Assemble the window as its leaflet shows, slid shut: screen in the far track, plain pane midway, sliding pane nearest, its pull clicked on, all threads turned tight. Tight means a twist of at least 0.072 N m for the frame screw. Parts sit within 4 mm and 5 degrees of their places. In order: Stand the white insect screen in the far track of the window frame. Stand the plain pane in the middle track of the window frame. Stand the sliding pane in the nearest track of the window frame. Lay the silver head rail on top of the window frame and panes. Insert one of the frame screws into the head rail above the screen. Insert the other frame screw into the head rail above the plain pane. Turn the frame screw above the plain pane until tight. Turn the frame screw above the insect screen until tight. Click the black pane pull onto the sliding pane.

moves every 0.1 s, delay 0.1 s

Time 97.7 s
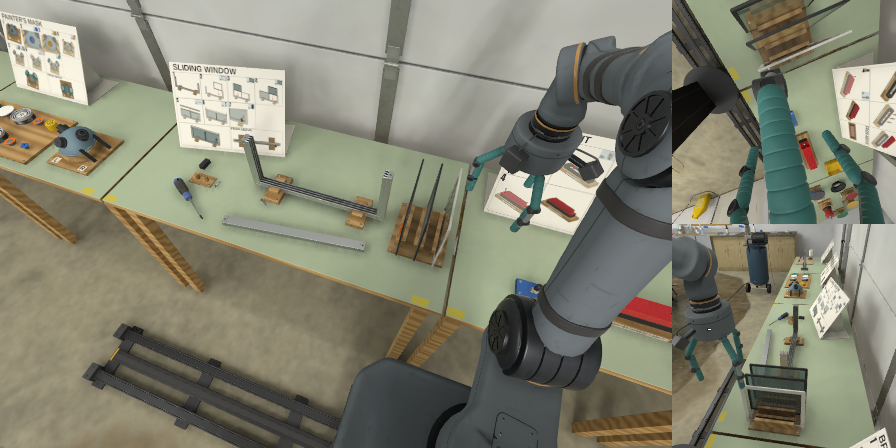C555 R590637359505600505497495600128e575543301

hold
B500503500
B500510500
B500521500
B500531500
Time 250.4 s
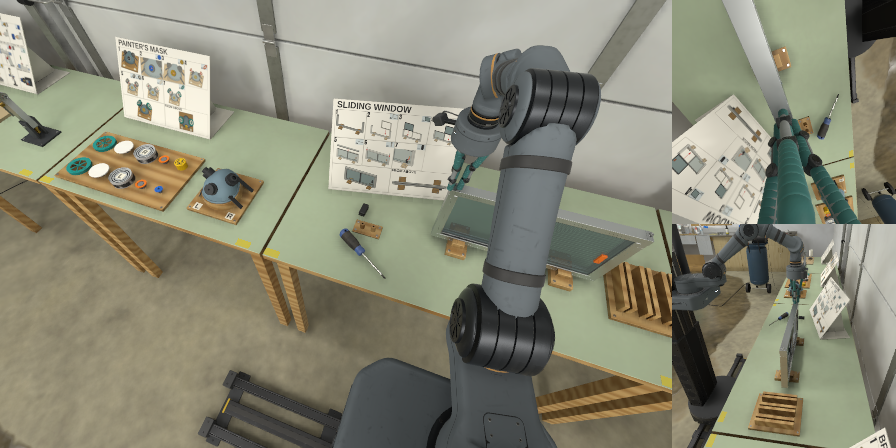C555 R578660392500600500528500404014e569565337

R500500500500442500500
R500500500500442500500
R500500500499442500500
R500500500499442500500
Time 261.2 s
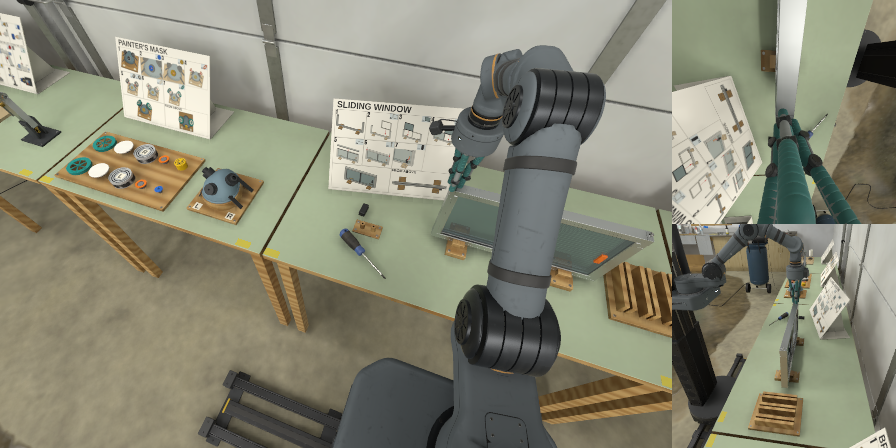C555 R579660392500600500554500416014e569564337

R500500500499444500500
R500500500499444500500
R500500500500444500500
R500500500500448500500
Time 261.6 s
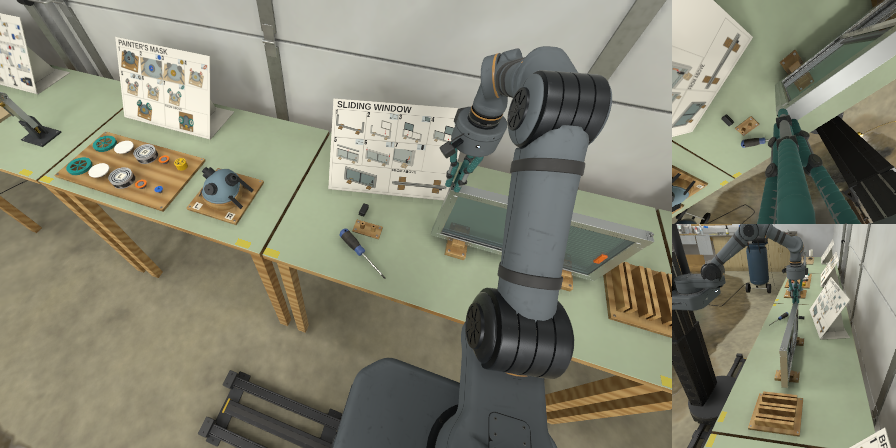C555 R578659392500600500599500486014e571565337

R500500500500468500500
R500500500500489500500
hold
hold
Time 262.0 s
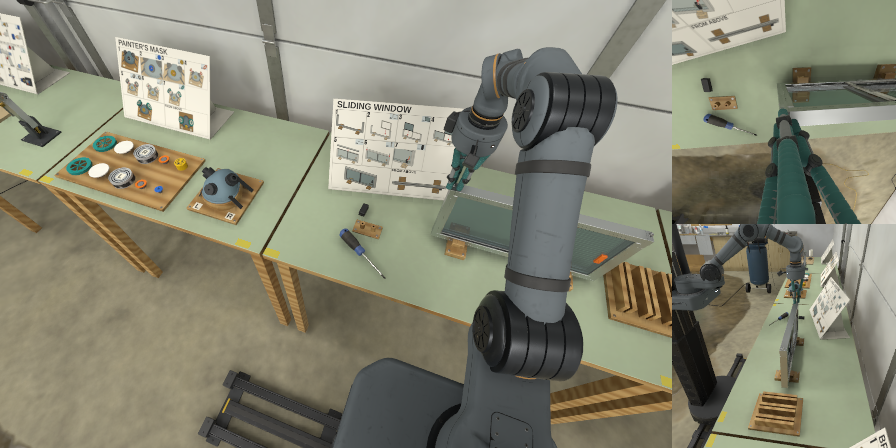C555 R579659392500600500593500536014e572565336

R500501500500507500486
R500501500500515500500
R500500500500523500500
R500500500500528500500
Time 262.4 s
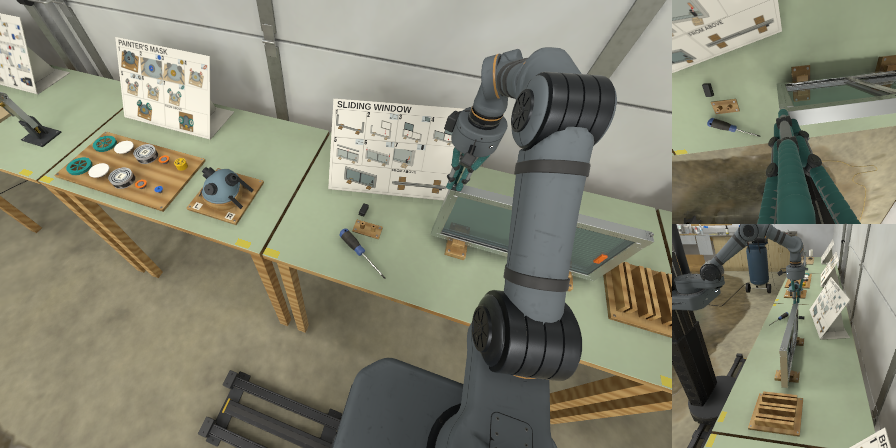C555 R579660392500600500597500526010e572565337

R499500500500530500500
R499500500500531501500
R500500500500532501500
R500500500500531500500
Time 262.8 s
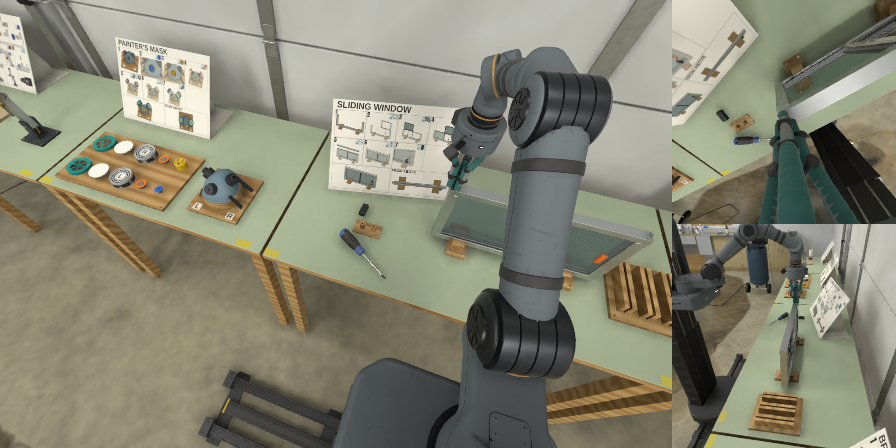C555 R579660392500600500598500481008e571565337

R499500500500531500500
R499500500500531500500
R499500500500531500500
R500500500500531500500
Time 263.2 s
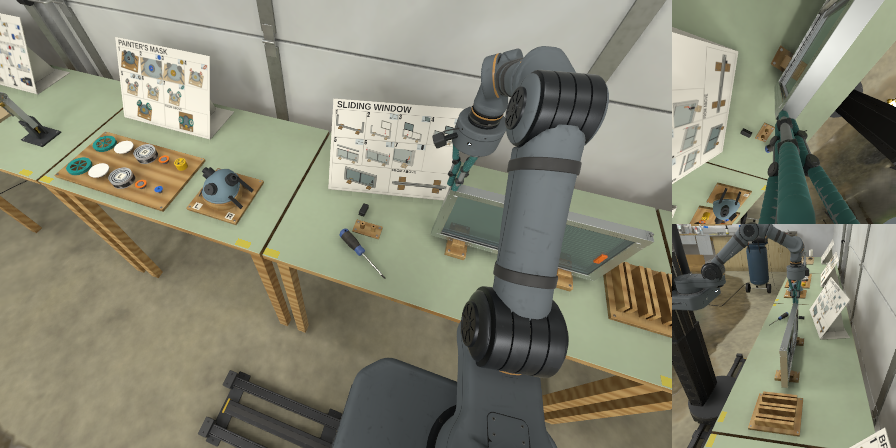C555 R579660392500600500578500437007e570565337

R500500500501531500500
R500500500501531500500
R499500500500531500500
R499500500499531500500
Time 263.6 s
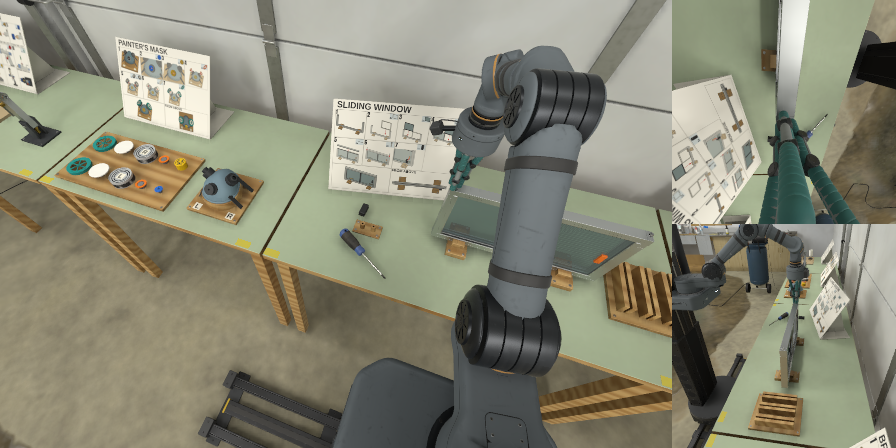C555 R579660392499600500540501408007e569565337

R499500500500531500500
R500500500500531500500
R500500500500531500500
R500500500500530500500
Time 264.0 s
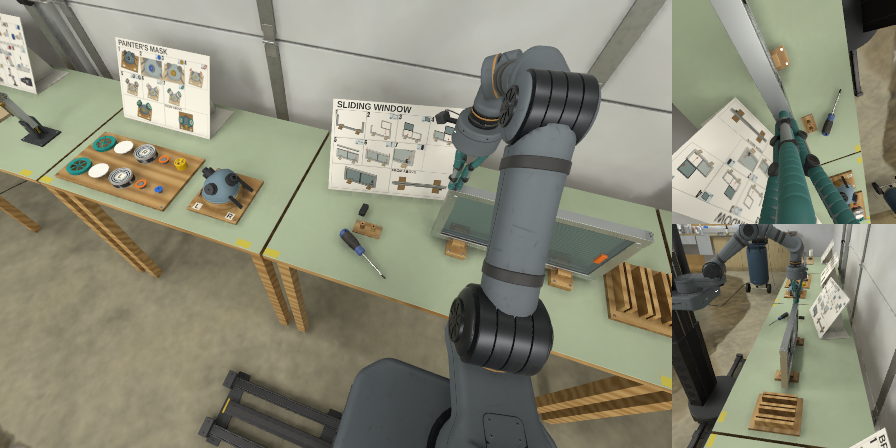C555 R579660392500600500493500400007e568565338

R500500500500494500500
hold
hold
hold
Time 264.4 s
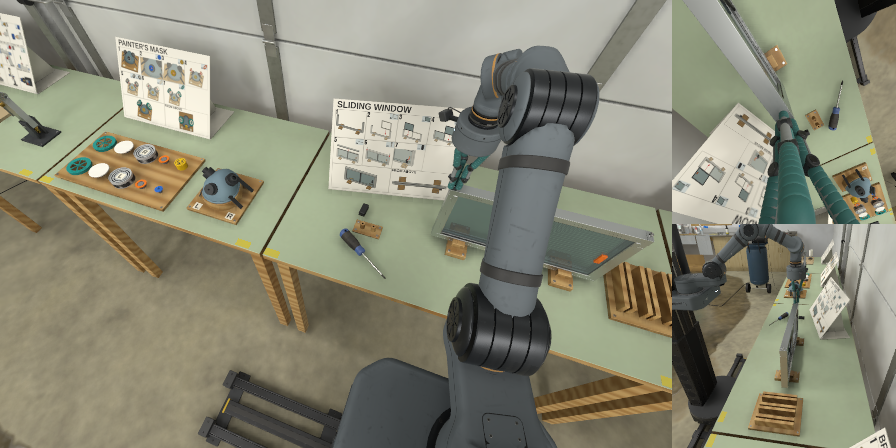C555 R579660392500600500486500401007e568565338

hold
R500500500500512500500
R500500500500524500500
R500500500500529500500
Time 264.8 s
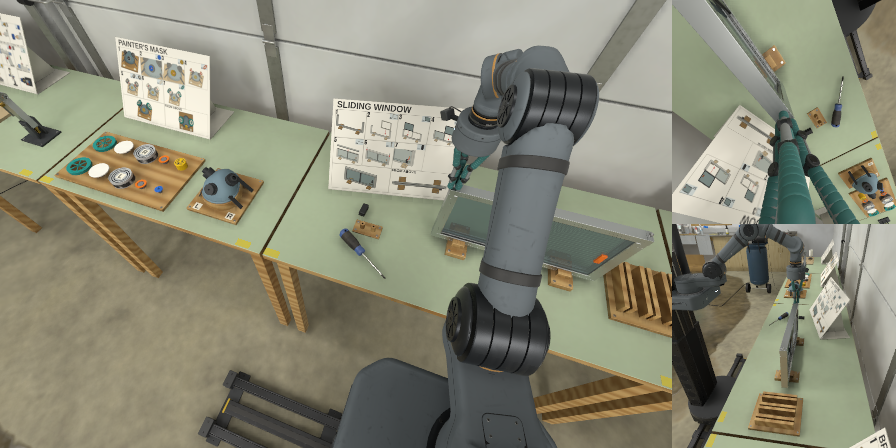C555 R579660392500600500474500403007e568565338

R500500500500531500500
R500500500500532500500
R500500500500532500500
R500500500500532500500
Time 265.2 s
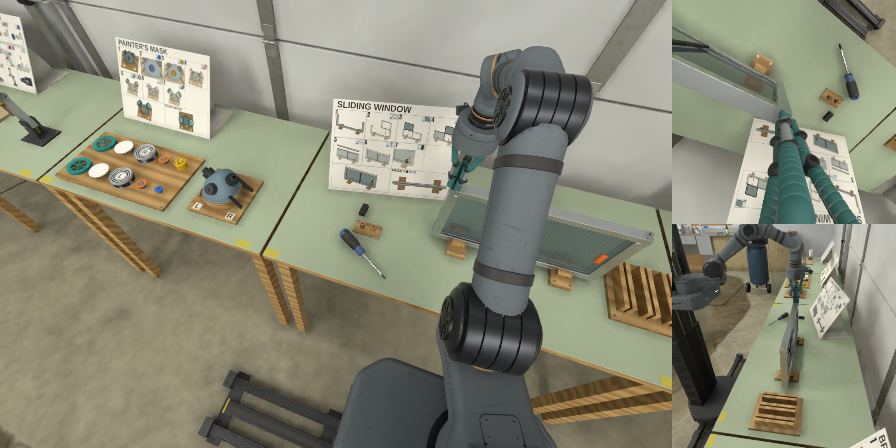C555 R579660392500600500429500430007e566565338

R500500500500532500500
R500500500500531500500
R500500500501528500513
R500500500501523500500
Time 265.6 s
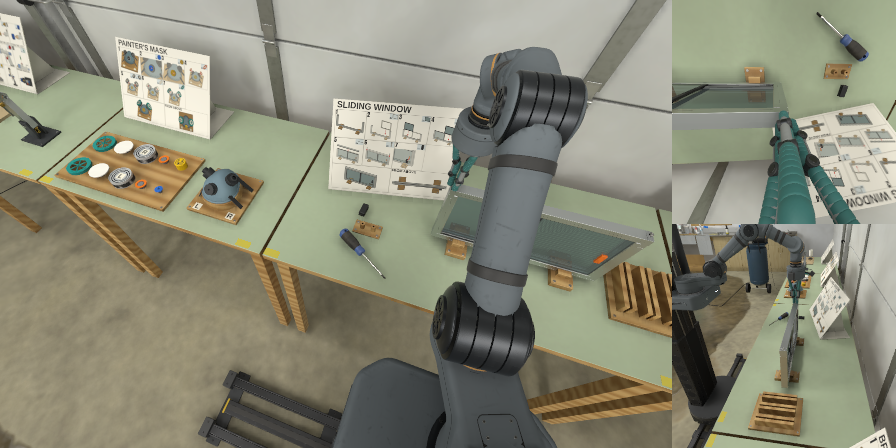C555 R579660392500600500407500464007e565566338

R500499500500519500500
R500498500500515500500
R500496501500510500500
R500487500500505500500
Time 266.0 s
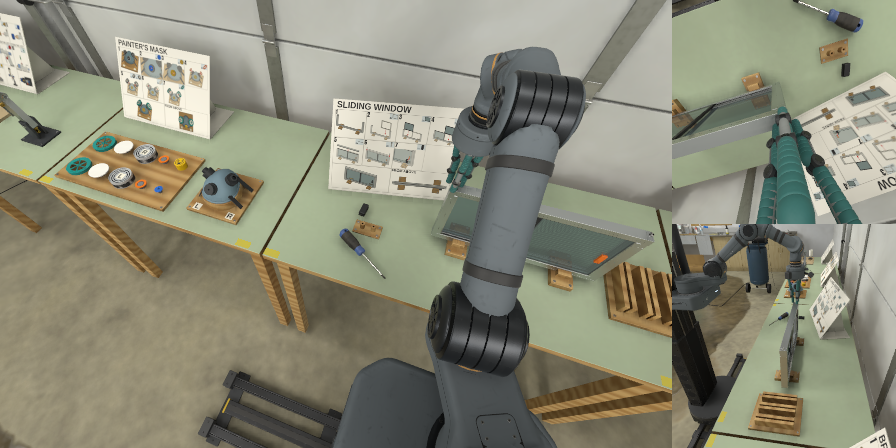C555 R579659392500600501400500491020e564566337

R500480500502501500500
R501477501511500499500
R500478502521500498500
R499479502523500498500
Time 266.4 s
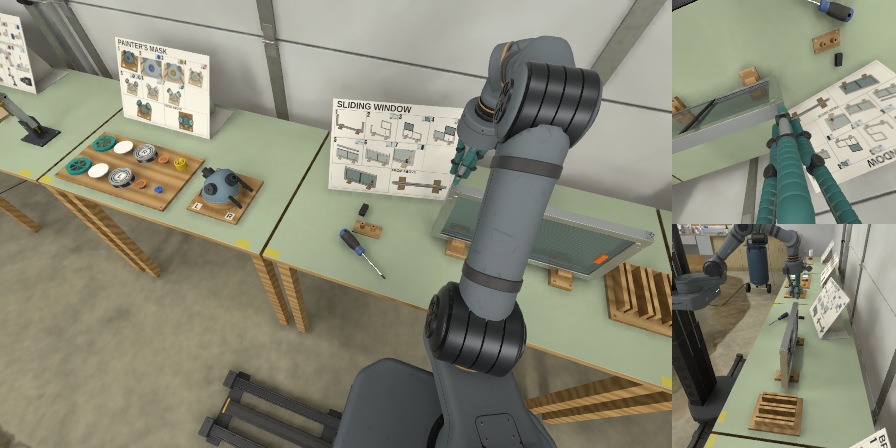C555 R579651392501599512400501494020e563560332

R499482502519500498500
R500488503514499499500
R501493502509499499500
R501496501504500499500
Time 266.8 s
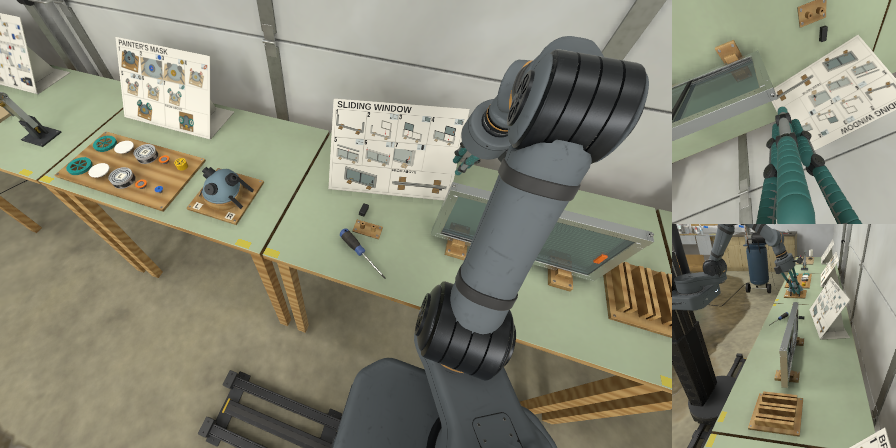C555 R579644393503592540400506494020e557548315

R500498500
hold
hold
hold
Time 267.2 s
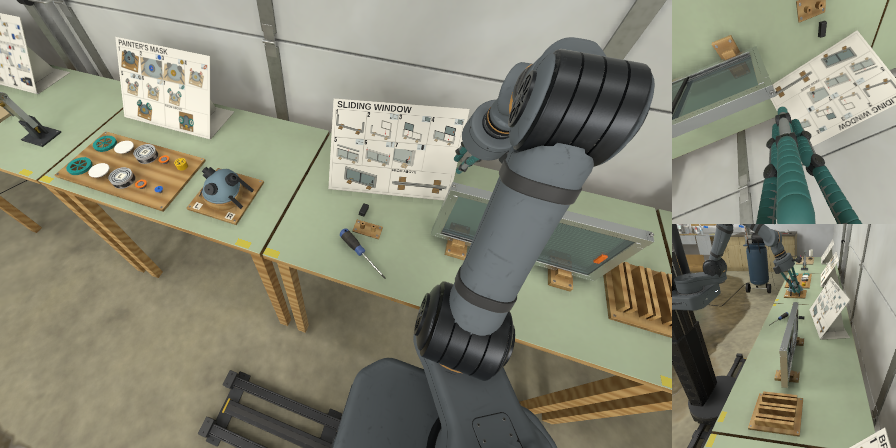C555 R579643393504591540400506495020e557548315

hold
B500496500
B501484500
B501468501
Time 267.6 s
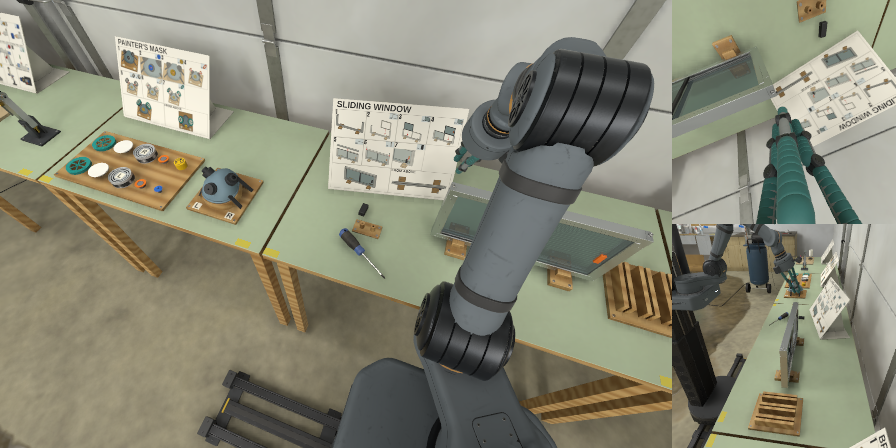C555 R579643393504591540400507494020e558548315

B500455501
B500450500
B500452500
B500461501
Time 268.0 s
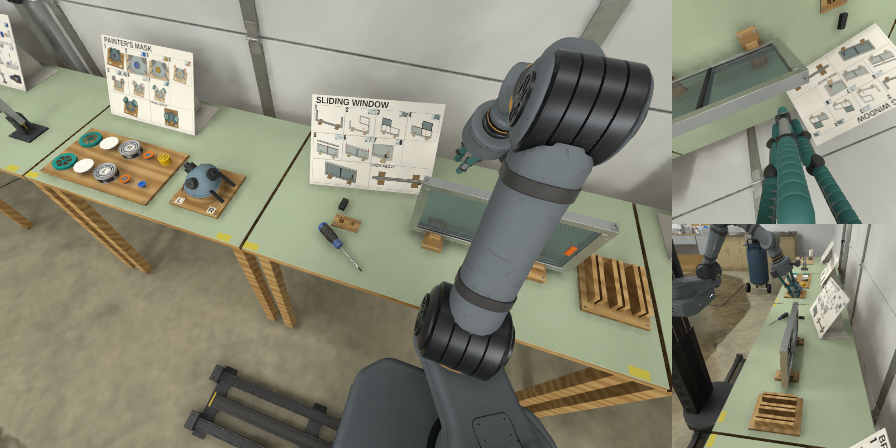C555 R579643394503591540400506495020e556548315

R496501501500500500500 B500476501
hold
hold
hold
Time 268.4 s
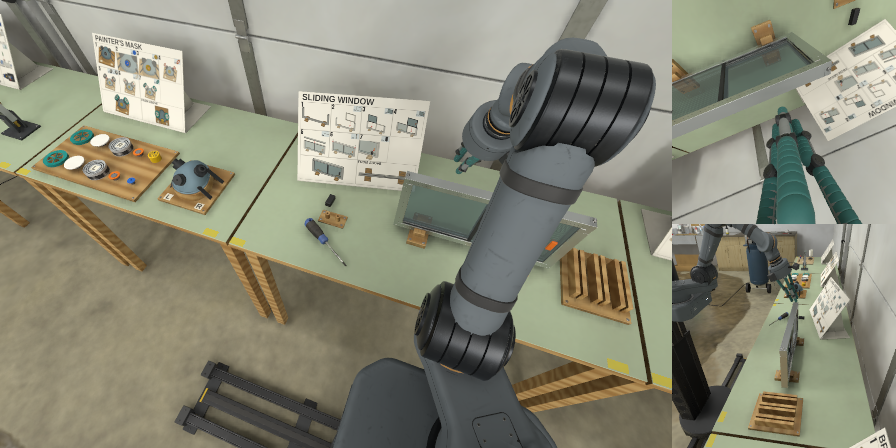C555 R579643393503591541400506495020e557548315

hold
hold
hold
hold
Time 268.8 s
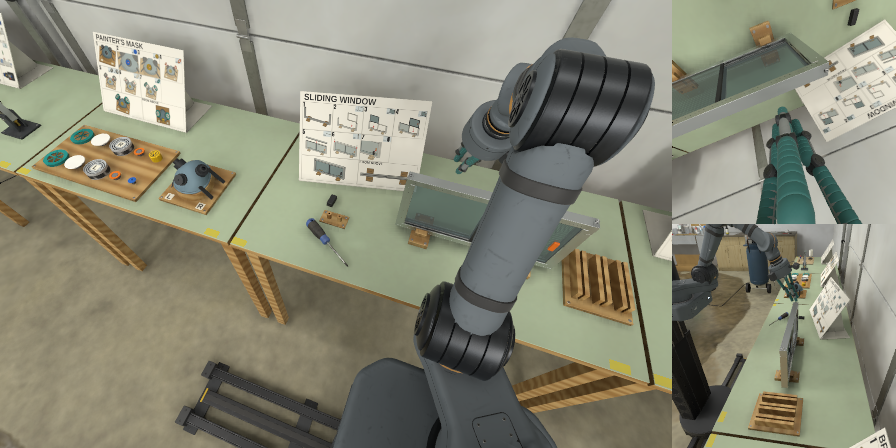C555 R579643393503591540400506495020e557548315

R499500501
hold
hold
R511500495498491500500
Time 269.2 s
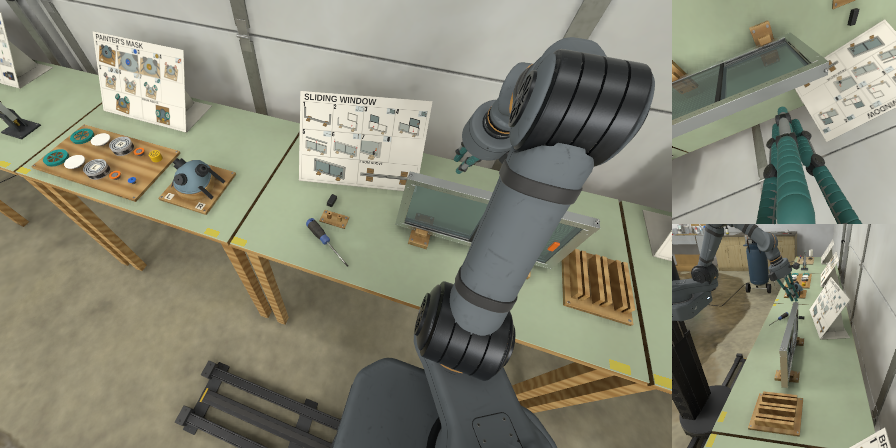C555 R579643393503591540400506495020e557548315

R523501490496481500500
R536502486495473500500
R544501483494468499500
R546501481494465498500
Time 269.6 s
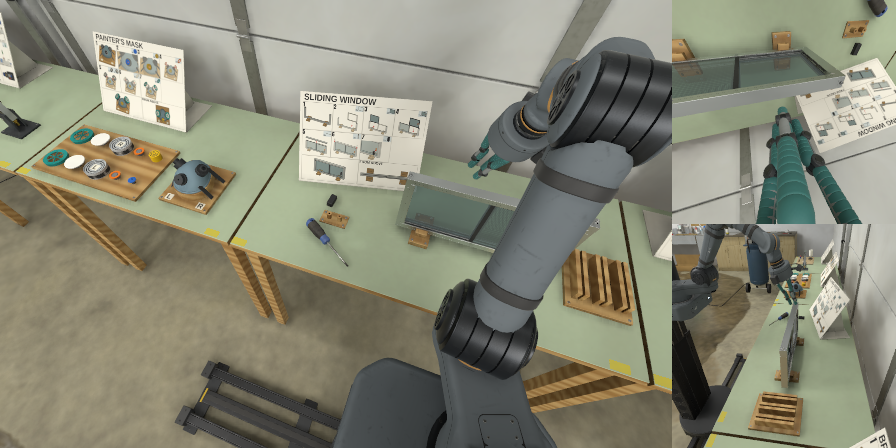C555 R590644389493594534407506464020e568549316

R544501481494465498500
R544501482494465497500
R546502482495465496500
R546502481496465495500
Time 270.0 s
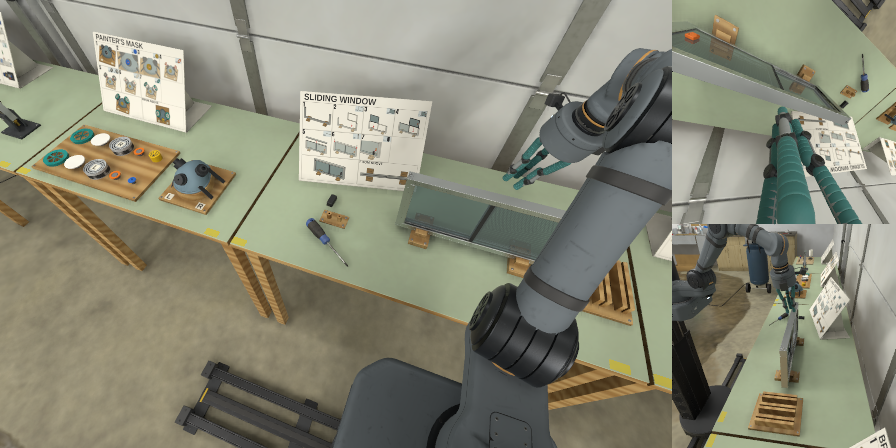C555 R610644381483597518439504421020e589555319

R546501481496465494500
R545501482497465494500
R545501483498466494500
R546501482499466493500
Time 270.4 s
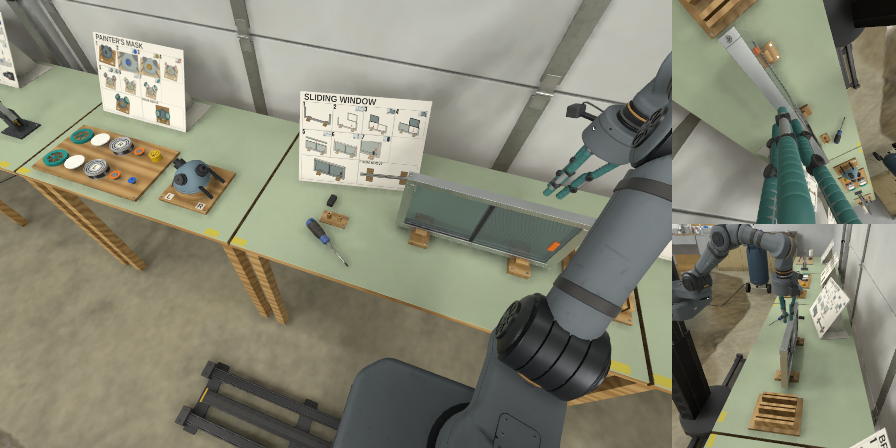C555 R630644373485599504489502401020e605564322

R546502482499465493500
R546503483500465493500
R544507485501466493500
R534514488502471495500
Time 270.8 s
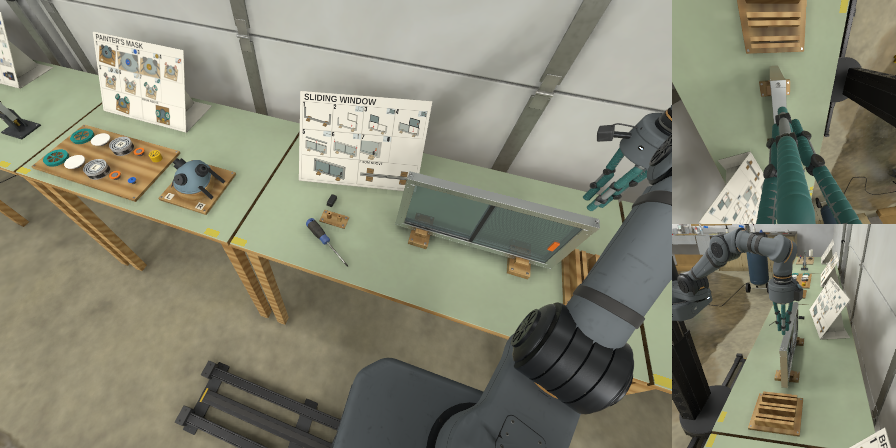C555 R651645365495600499541501409020e616572321

R521520493502478496500
R510519497501488497500
R502514500
R500508501
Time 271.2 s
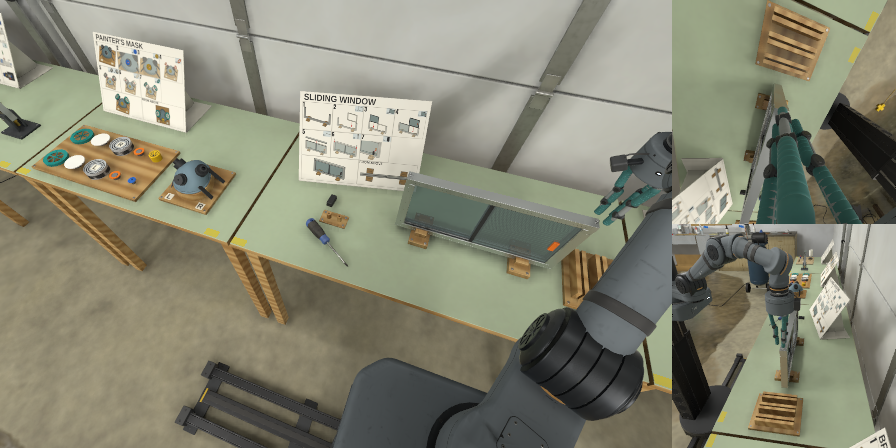C555 R659653362500600500564500423020e620573318

hold
R500500500
hold
hold
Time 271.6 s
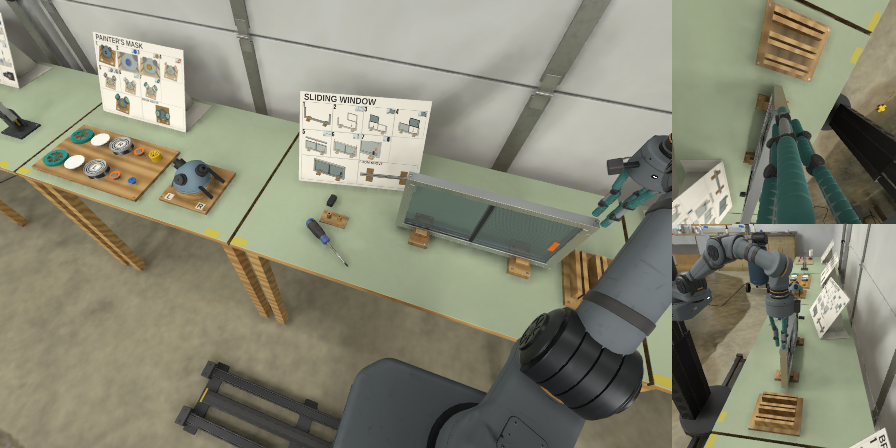C555 R659655362500600500564500423020e620573318

hold
hold
R500500500500478500500
R500500500500456500500
R500500500499449500500
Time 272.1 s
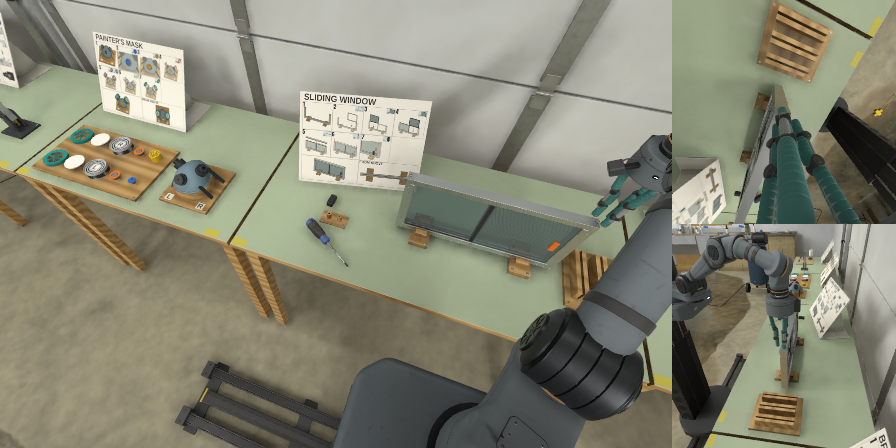C555 R659655362500600500574500433020e620573318

R500500499499449500500
R500500500500449500500
R501500500500449500500
R500500500499449500500
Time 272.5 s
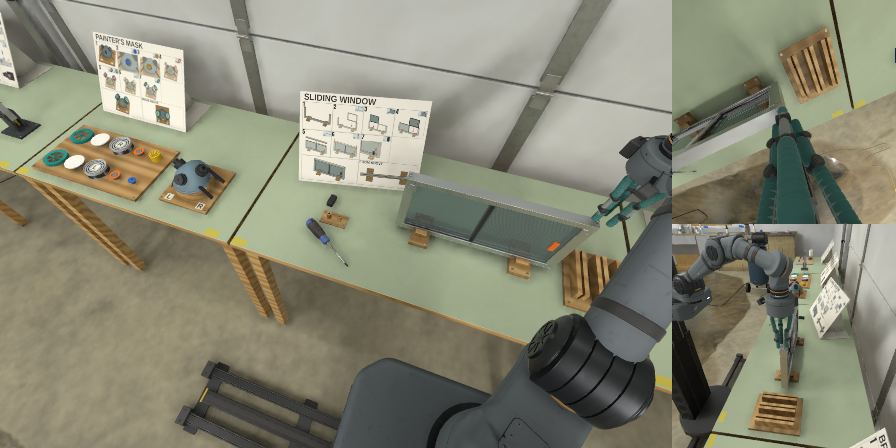C555 R659655362500600500600500504020e621573317

R500500500499449500500
R500500500500449500500
R500500500500449500500
R500500500500449500500
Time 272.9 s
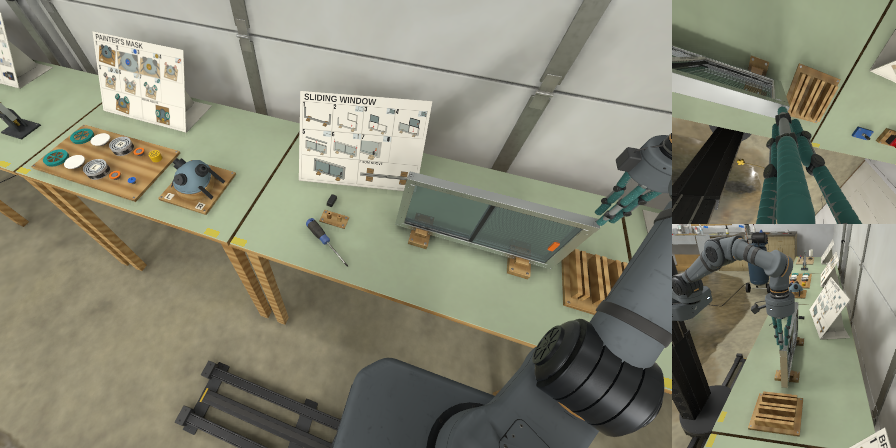C555 R659655362500600500568500574020e622574316

R500501500499452500500
R500501500499470500500
R500500500500490500500
hold
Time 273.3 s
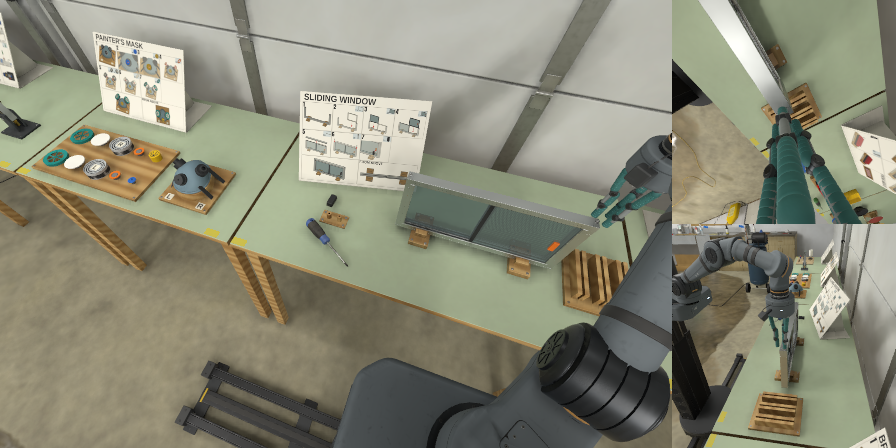C555 R659655362500600500509500600020e622575316

hold
hold
R500502501
R500504502
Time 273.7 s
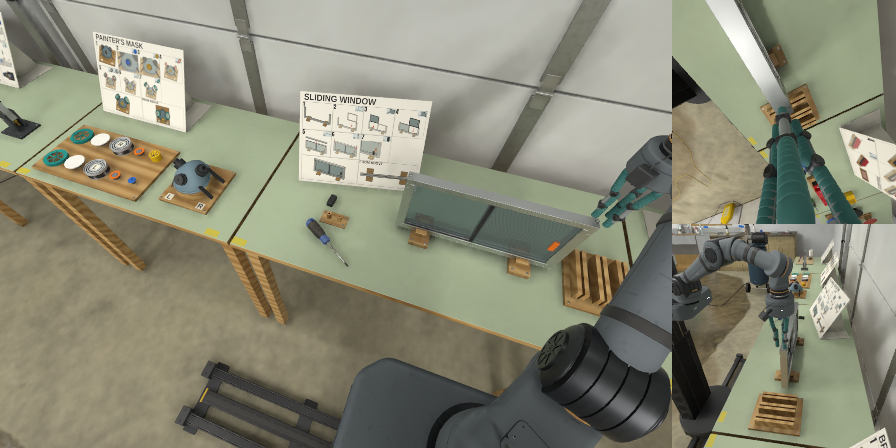C555 R659655362500600500508500600020e622574316

R500504503
R500504502
R500504501
R500505500
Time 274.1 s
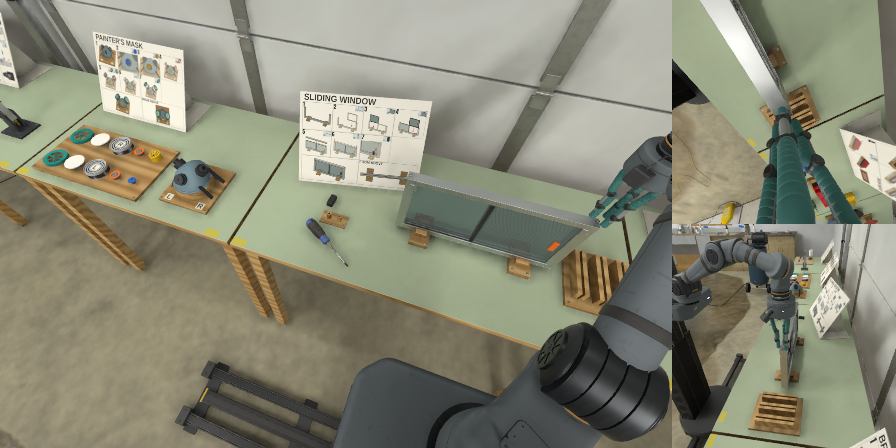C555 R659656363500600500508500600020e623575317

R500505500
R500505500
R500504500
R500504500
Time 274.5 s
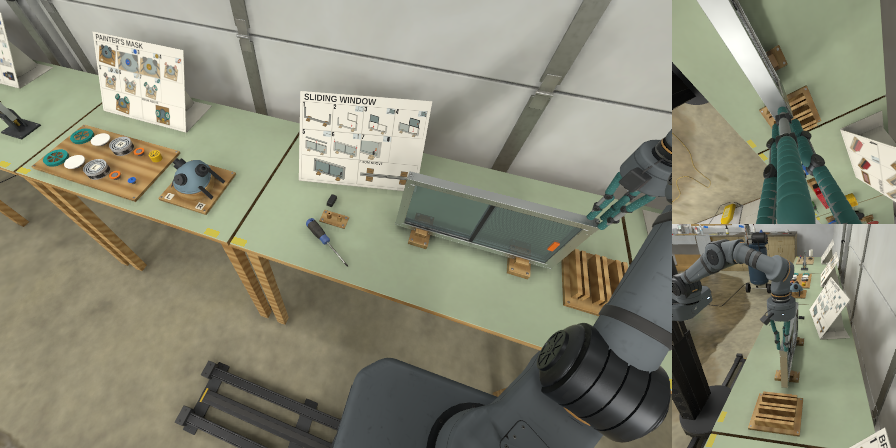C555 R659659363500600500508500600020e623576317

R500505500
R500505500
R500500500
hold
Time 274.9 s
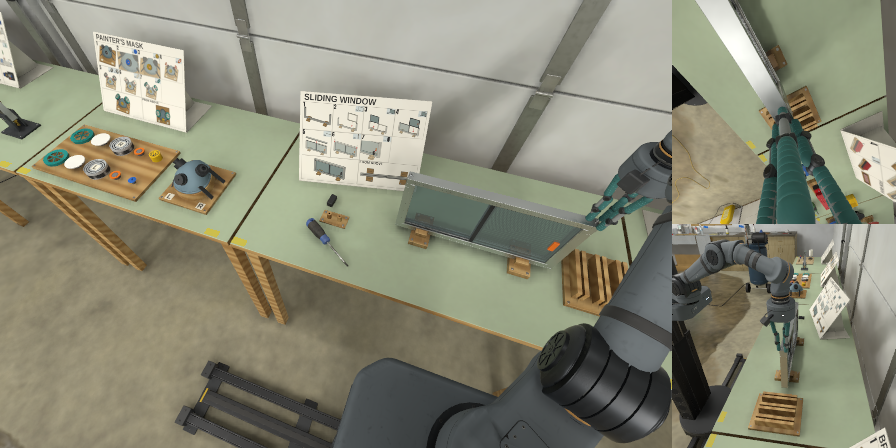C555 R659660363500600501508499600020e623576317

hold
hold
hold
hold
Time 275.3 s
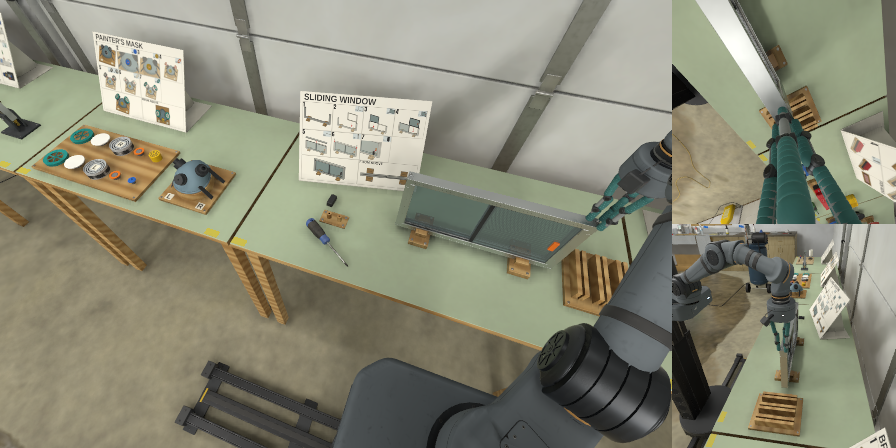C555 R659659363500600500508500600020e623576317

R500500501500504500480
R500501501500511500500
R500501500500529500500
R500500500500547500500
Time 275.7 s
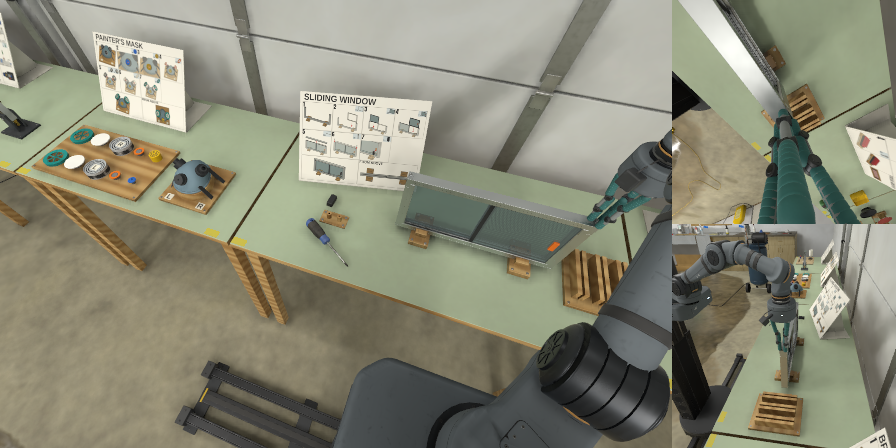C555 R659660363500600500522500598009e623576317

R500499500501555500500
R500499500501557500500
R500499500500556500500
R500499500500556500500
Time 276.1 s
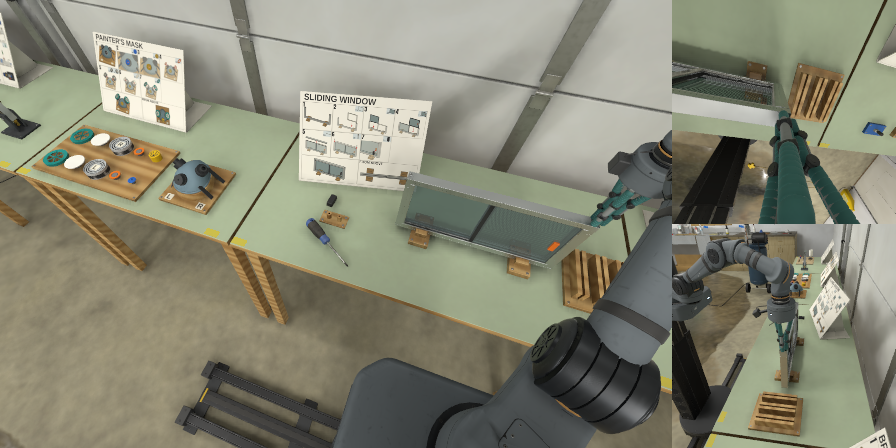C555 R659660363500600500587500549008e622575318

R500499500501557500500
R501499500501557500500
R501499500501556500500
R500499500501556500500
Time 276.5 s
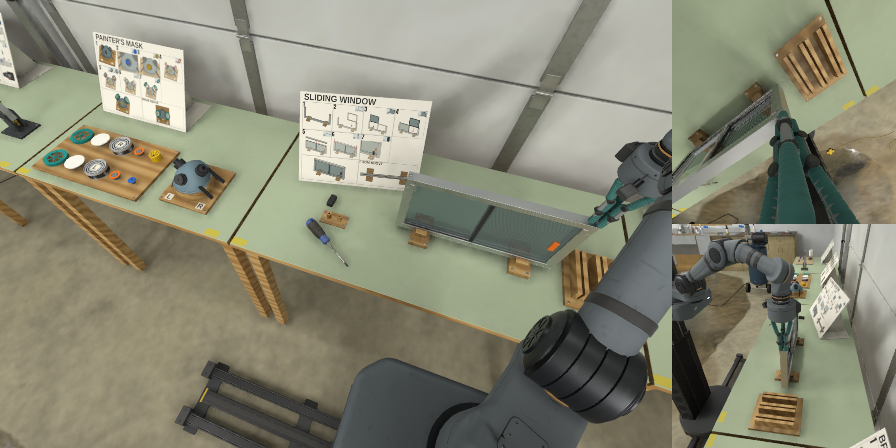C555 R659660363500600500594500465007e621575319

R500499500501556500500
R501499500500556500500
R501499500500557500500
R501499500501557499500
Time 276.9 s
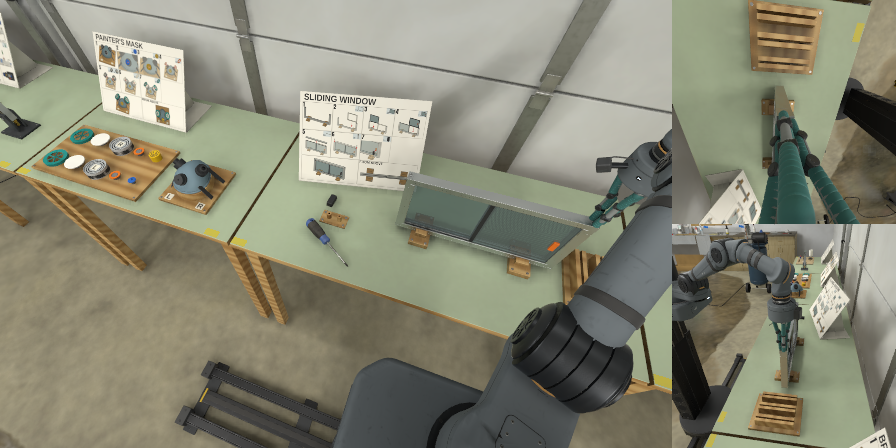C555 R659660363499600500524500403007e619576321

R500499500501556499500
R500499500501556500500
R501499500501557500500
R501499500500556500500
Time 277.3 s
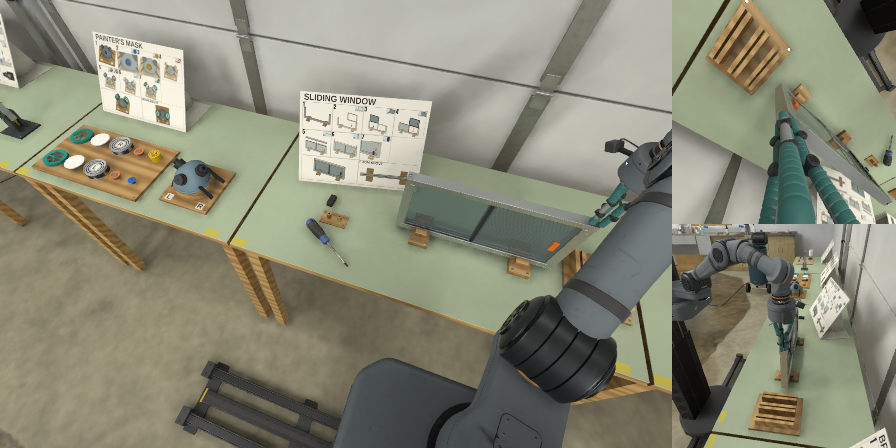C555 R659660363499600500441500419007e618576322

R501499500500556499500
R500499500501557499500
R501499500501557499500
R501499500500556500500
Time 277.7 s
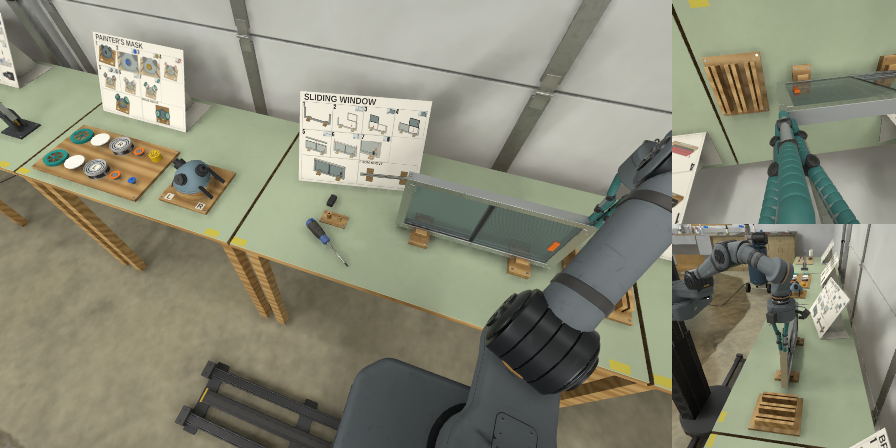C555 R659660363500600501402500481007e616577323

R501499500500556500500
R501499500500552500500
R500499500500532499500
R500499500501511499500
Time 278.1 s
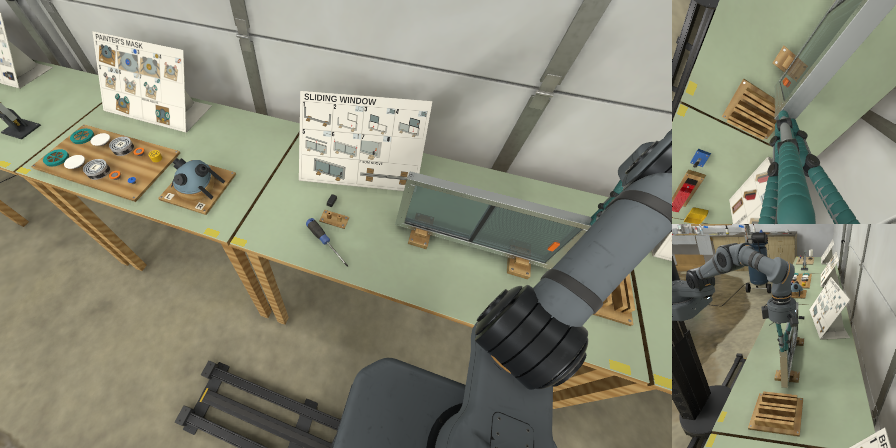C555 R659660363500600500419500558007e615580324

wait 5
R500498500
hold
hold
R500498500500475500510
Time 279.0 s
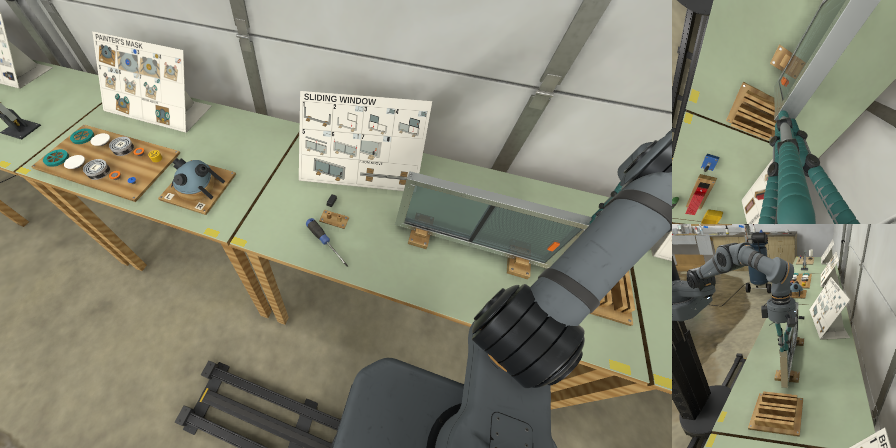C555 R658660363500600500420500560007e615580324

R500498500500451499506
R500498499500443499500
R500500500499442500500
R500501500499442500500
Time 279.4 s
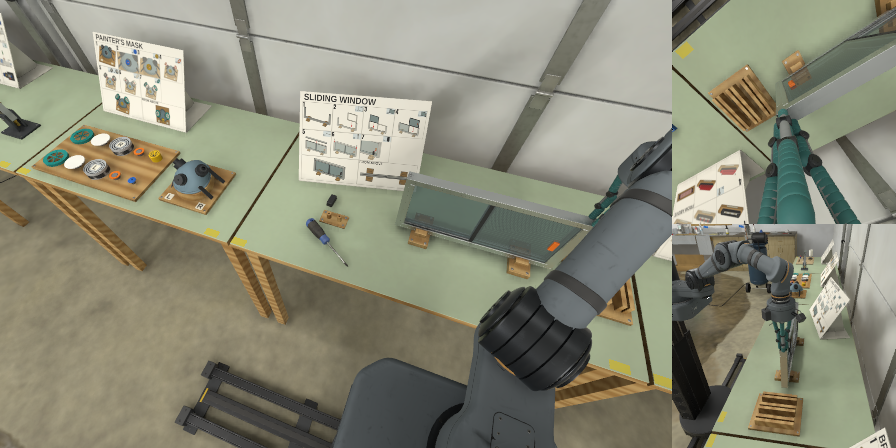C555 R659659363500600500400500505014e615578323

R500501500500442500500
R500499500500442500500
R500499500499442500500
R500500500499442500500
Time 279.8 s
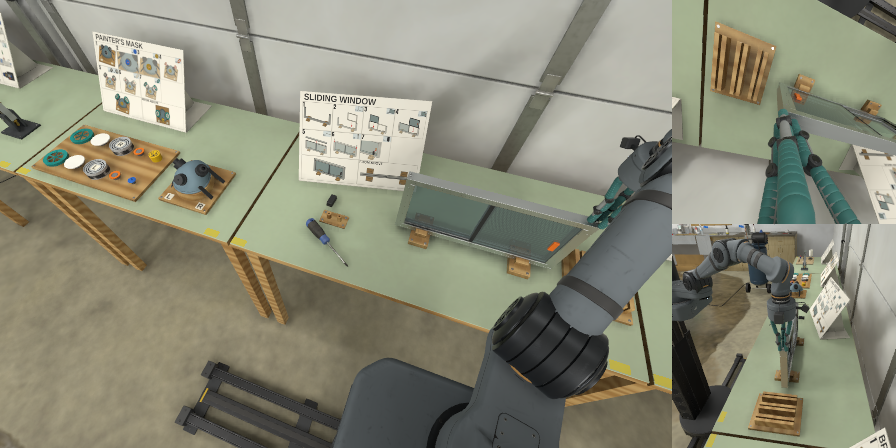C555 R659659363500600500434500425013e617576322

R500501500500443500500
R500500500500442500500
R500499500499442500500
R500500500499442500500
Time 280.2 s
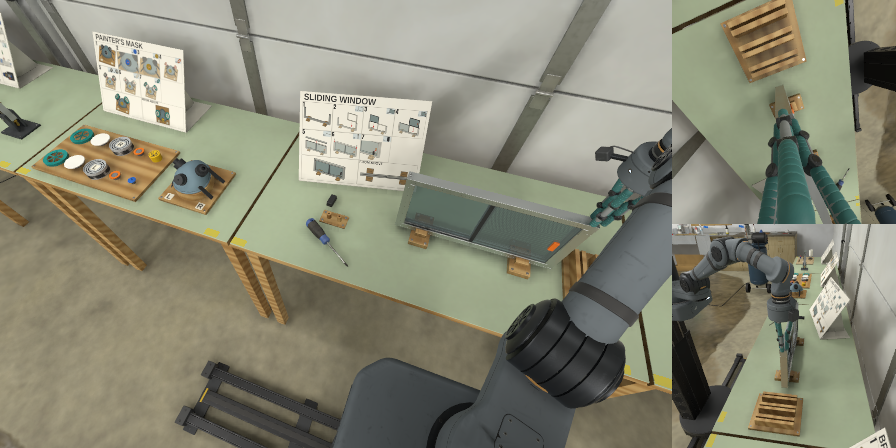C555 R659659363501600500516500401013e618574321

R500501500499442501500
R500500500499442501500
R500500500500443500500
R500500500500442500500
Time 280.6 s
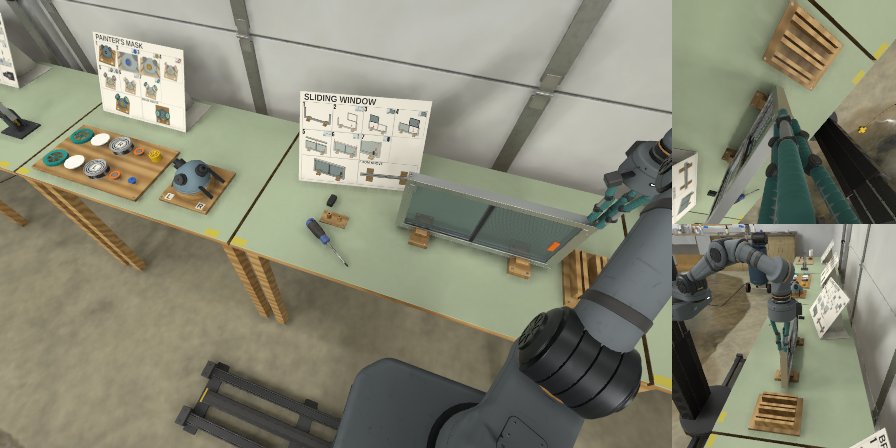C555 R659659363500600500587500451014e620575320

R500500499499442500500
R500500500499442500500
R500500500500443500500
R500500500500443500500
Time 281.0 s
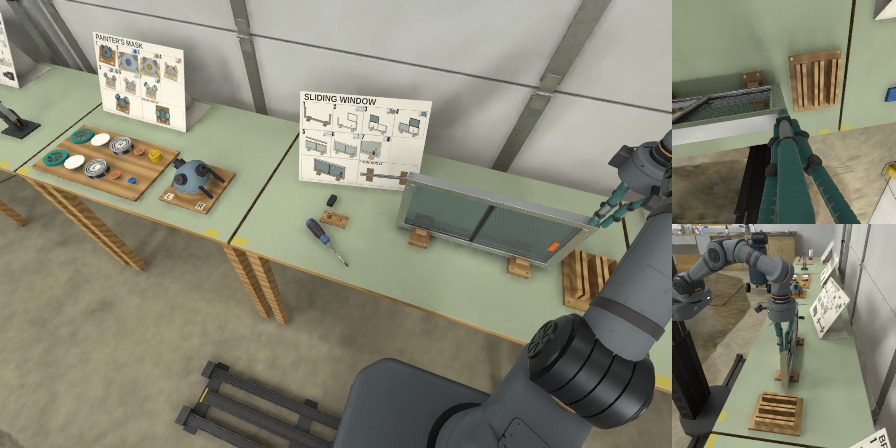C555 R659659363500600500588500547013e622575318

R500500500499442500500
R500500500499442500500
R500500500499450500486
R500500500500491500500
